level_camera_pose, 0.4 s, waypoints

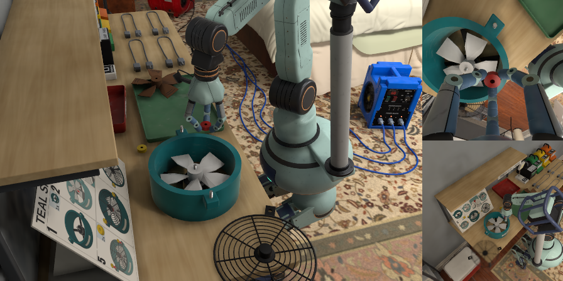R -7 609 836, 0 100 1, 90 0 43, 24, tips 0 -20 146, 18 10 146, -17 10 146. Base. Camera 772, 1 62 78, 100 -1 0
R498652459500600501590500543024t500500500i500500500m500500500 B500500500

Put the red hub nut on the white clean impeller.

R492660441500600501576500565009t500507497i492495496m508495496
